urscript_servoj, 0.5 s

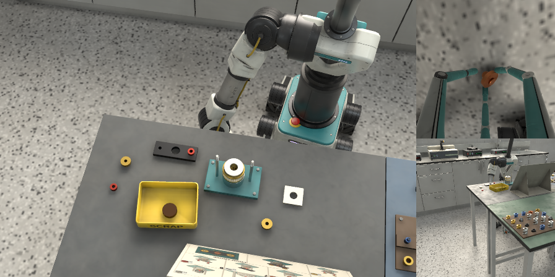R joints 54 20 -119 65 20 -34 -134, 387 -78 25, 5 8 -100, -57 -82 -9, 48, tips 0 -29 200, 27 15 200, -28 15 200. Torso joints 66. Base. Camera 1141 -25 2065, -46 -17 -87, -33 94 -1
servoj([0.9468, 0.3464, -2.0701, 1.1304, 0.3472, -0.5878, -2.3340])
rq_move(184)
set_thumb([0.000, -0.029, 0.200])
set_index([0.027, 0.015, 0.200])
set_middle([-0.028, 0.015, 0.200])
set_torso([0.066])
set_base([0.000, 0.000, 0.0000])

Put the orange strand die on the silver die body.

servoj([0.8590, 0.4380, -1.9688, 1.1314, 0.0767, -0.4646, -2.2234])
rq_move(206)
set_index([0.015, 0.013, 0.197])
set_middle([-0.016, 0.013, 0.197])
set_base([0.000, 0.000, 0.0001])
